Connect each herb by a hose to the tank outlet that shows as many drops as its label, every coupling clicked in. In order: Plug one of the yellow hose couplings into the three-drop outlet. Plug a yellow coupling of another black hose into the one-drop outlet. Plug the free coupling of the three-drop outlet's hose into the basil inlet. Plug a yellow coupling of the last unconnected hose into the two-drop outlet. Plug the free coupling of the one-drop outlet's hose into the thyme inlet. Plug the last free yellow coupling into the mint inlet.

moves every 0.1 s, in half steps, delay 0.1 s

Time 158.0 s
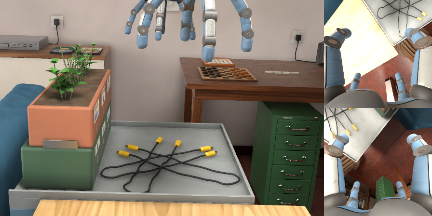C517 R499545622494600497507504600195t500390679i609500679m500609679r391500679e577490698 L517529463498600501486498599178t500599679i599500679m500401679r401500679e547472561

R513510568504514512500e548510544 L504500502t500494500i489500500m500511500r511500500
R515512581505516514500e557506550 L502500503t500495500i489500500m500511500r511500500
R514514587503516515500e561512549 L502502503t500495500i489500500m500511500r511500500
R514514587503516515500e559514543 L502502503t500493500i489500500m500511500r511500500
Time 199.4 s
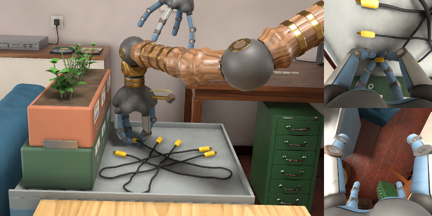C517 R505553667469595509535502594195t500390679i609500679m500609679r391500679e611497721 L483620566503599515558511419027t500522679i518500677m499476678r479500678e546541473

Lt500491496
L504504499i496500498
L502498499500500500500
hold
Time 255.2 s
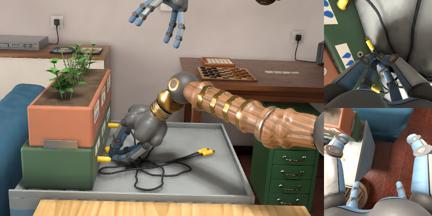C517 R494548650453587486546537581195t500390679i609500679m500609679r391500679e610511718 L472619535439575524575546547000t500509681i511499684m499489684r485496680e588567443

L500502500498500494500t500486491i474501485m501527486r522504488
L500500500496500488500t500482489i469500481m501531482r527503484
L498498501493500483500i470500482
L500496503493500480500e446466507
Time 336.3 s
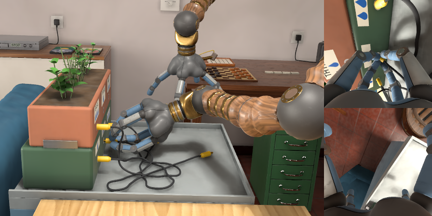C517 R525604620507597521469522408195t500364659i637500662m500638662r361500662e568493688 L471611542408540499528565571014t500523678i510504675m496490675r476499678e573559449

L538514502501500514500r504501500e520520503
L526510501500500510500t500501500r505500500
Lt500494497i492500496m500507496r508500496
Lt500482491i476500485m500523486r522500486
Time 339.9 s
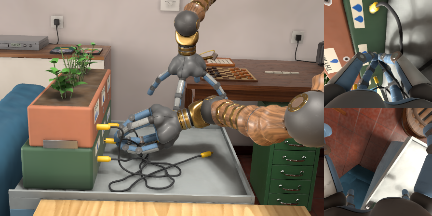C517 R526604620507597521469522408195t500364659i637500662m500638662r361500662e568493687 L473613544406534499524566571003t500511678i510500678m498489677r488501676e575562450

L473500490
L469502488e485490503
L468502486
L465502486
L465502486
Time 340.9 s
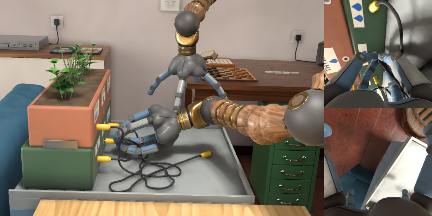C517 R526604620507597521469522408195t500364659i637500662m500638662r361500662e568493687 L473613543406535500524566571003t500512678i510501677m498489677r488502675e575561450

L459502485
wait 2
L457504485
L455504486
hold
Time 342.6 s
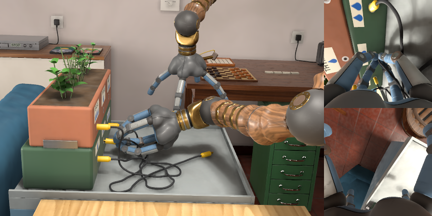C517 R526604620507598521469522408195t500364659i637500662m500638662r361500662e568493687 L473613543406535501525566571003t500512678i510501677m499490676r488503675e575561449

L469500481
L474500485
L479498485e491494504
hold
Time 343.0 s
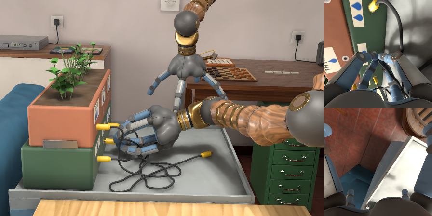C517 R525604620507597521469522408195t500364659i637500662m500638662r361500662e568493687 L473613543406535500525566571003t500512678i510501677m499489677r488503675e575561449

hold
hold
L472500486r503497500
L468500484
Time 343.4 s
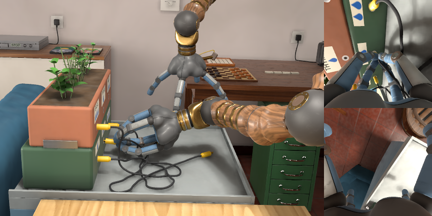C517 R526604620507597521469522408195t500364659i637500662m500638662r361500662e568493687 L473613542406535500525566571003t500512678i510501677m499490677r488503675e575561449

L464500482
L459500481
hold
hold
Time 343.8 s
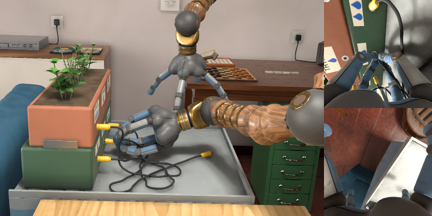C517 R526604620507597521469522408195t500364659i637500662m500638662r361500662e568493687 L473613542406535501525566571003t500512678i510501677m498490677r488503675e575561449

hold
L460498482
L458498484
L458498486
L456496488
hold
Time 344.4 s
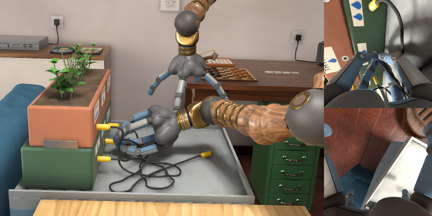C517 R526604620507597521469522408195t500364659i637500662m500638662r361500662e568493687 L472613542406535500525566571003t500513678i510501677m498490677r488503675e575561449

hold
hold
L458494486
hold
L458494486
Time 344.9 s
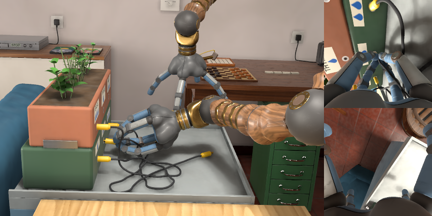C517 R526604620507597521469522408195t500364659i637500662m500638662r361500662e568493687 L472613542407536500525566571004t500513679i510502677m498490676r488504674e575561449

L458494486
hold
hold
hold
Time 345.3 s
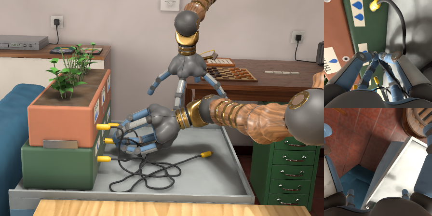C517 R526604620507597521469522408195t500364659i637500662m500638662r361500662e568493687 L472612542407536500525566571004t500513679i510502677m498490676r488504674e575561449

L459496485
L465498489
L463498487
L462498488
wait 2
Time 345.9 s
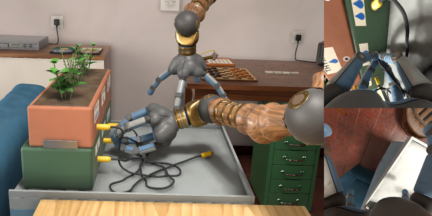C517 R526604620507597521469522408195t500364659i637500662m500638662r361500662e568493687 L471612542406535500525566571004t500513679i510501677m499490677r489504674e575561449

L468498486t500496497i497499498m501502499r501496502
L473498487t500503499i505499500m501495501r494496504e490492503
L485498489t500510500i514499502m501486502r487496505e493494500
L497498490t500512500i516499502m501483503r484496506
L511498495t500511500i516498502m500486502r483495506
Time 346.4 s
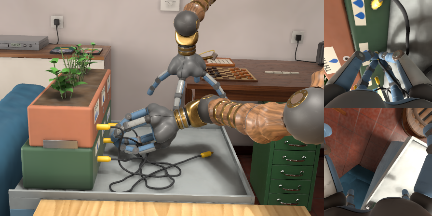C517 R525604620507597521469522408195t500364659i637500662m500638662r361500662e568493687 L470612541406535499524566571018t500520679i517501678m500483677r483502676e574560448

L529494499t500507500i508499501m500493501r492499502
L532492499t500502500i503500500r496500500
L528492501i499500500e503500498
L528484501t500499500e501496494
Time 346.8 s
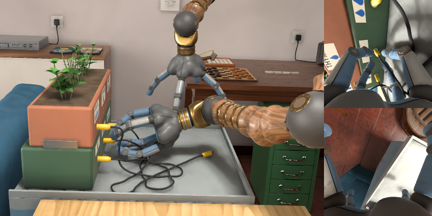C517 R525604620507597521469522408195t500364659i637500662m500638662r361500662e568492688 L475611541406534499523566571036t500528679i528500679m500473679r472499679e577561447

L533474501499500498500t500499500e502494489
L538468504492504493500r501500500
L537466510486510488500
L531472515479518481500
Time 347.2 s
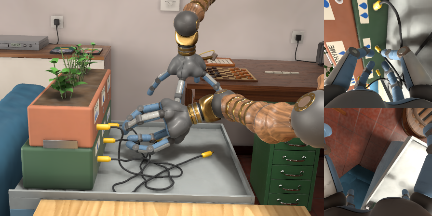C517 R525604620507597521469522408195t500364659i637500662m500638662r361500662e568493688 L482606541407537500528568568035t500527679i527500679m500473679r472500679e576558443

L521482519471524474500e446436487
L515492524466528470500e430420496
L515496527465532469500e425414506
L513496528466534468500e427410512
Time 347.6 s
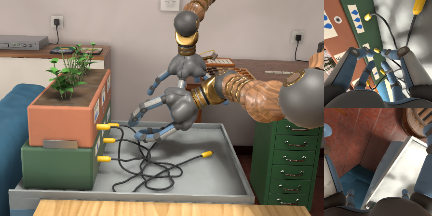C517 R525604620507597521469522408195t500364659i637500662m500638662r361500662e568493687 L487604546417555507552573545035t500527679i527500679m500473679r472500679e563542441

L513494528468536466500
L515494527469540468500
L513494525472542469500
L512496526478544469500e447400522
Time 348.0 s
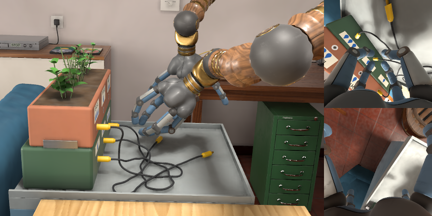C517 R525604620507597521469522408195t500364659i637500662m500638662r361500662e568492687 L491604552434574512575565509035t500527679i527500679m500473679r473500679e550523444

L510494527480546470500
L512494526481548471500
R500500500 L512496526485550473500
R495504496 L512500526491552474500e471424531
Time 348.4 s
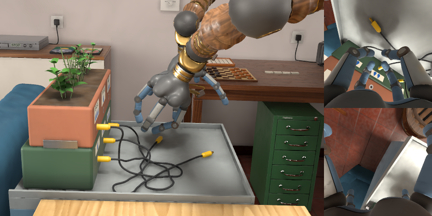C517 R525604620507597521469522408195t500364659i637500662m500638662r361500662e568493687 L494604558457588518584547472035t500527679i527500679m500473679r473500679e542503449

R490508493 L512502526494554475500e475436533
R487510489 L512504526498554477500
R487512489 L511510525503552478500e484476532
R487512489 L508512524505550479500e485492533
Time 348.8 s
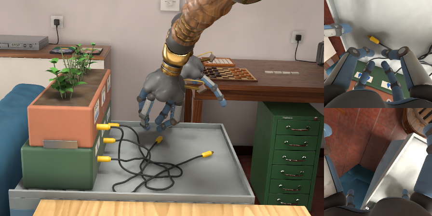C517 R523606618507597521469522408195t500364659i637500662m500638662r361500662e566495685 L497606563482595527573531439035t500527679i527500679m500473679r473500679e538493456

R486510491 L508512524503548480500e488520534
R486510491 L511518525503542483500e490542534
R487510489 L511526522503532488500e494552532
R487512489 L507528517502520493500e494542529
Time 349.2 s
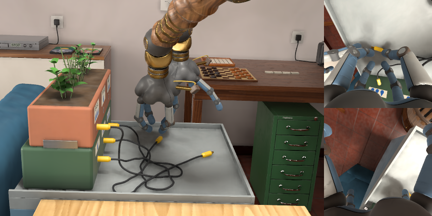C517 R519609616507597521469523408195t500364659i637500662m500638662r361500662e564497681 L500610569505595531552524418035t500527679i527500679m500473679r473500679e536499462

R487512489 L505528511500508497500
R486510488 L505522506
R486508488500500500500 L505514504500502500500
R491506494e491504484
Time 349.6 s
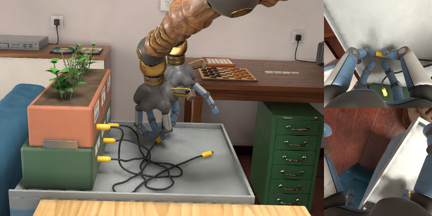C517 R516612614507597521469523408195t500364659i637500662m500638662r361500662e562499678 L501616571510594531548523415035t500527679i527500679m500473679r473500679e535503465

hold
hold
hold
hold
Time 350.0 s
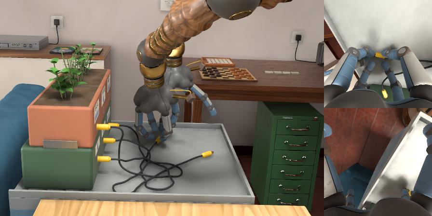C517 R515612613508597521469523408195t500364659i637500662m500638662r361500662e562499677 L501616571510594531547523415035t500527679i527500679m500473679r473500679e535503465

hold
L502500499
hold
L502500499
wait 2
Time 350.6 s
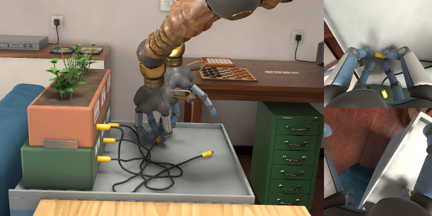C517 R515612613507597521469523408195t500364659i637500662m500638662r361500662e562499677 L501616571510594531547523415035t500527679i527500679m500473679r473500679e535503464

R501504494498500501500 L501502502500502500500
R500510490 L502508503500504500500
R500512490498500501500 L502510503
R500512490 L504508502
R502512493 L503504500
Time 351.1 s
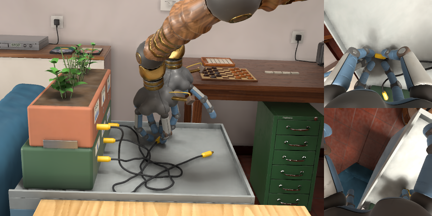C517 R514614612507598520469521407195t500364659i637500662m500638662r361500662e561501676 L501618571511594531546523414035t500527679i527500679m500473679r473500679e535505465

R503510498
R504508502498500501500
R504508505
R504506505
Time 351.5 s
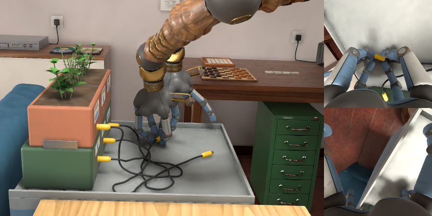C517 R515617611506598519469520407195t500364659i637500662m500639661r361500662e562503677 L501619571511594531546523414034t500527679i527500679m500473679r473500679e535505466

R502504503
R503502500
Rm501499501
hold
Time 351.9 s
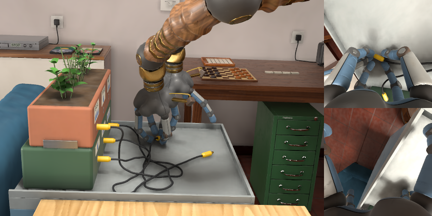C517 R515617611506598518469519407195t500364659i637500662m500639661r361500662e563503677 L501619571511594531546523414034t500527679i527500679m500473679r473500679e535505466

Rm501498501 Lt500498500i497500500m500503500r503500500
Rm500498501 Lt500495500i495500500m500505500r505500500
L503500500m500505500
Lt500495500i495500500m500506500r505500500
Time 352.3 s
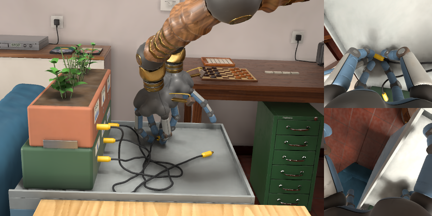C517 R515617611506598518469519407195t500364659i637500662m500638662r361500662e563503677 L501619571511594531546523414029t500524679i524500679m500476679r475500679e535506466

Lt500495500i495500500m500506500r505500500
Lt500501500i495500500m500506500r505500500
Lt500501500i495500500m500506500r500500499
Li494500499m500506499
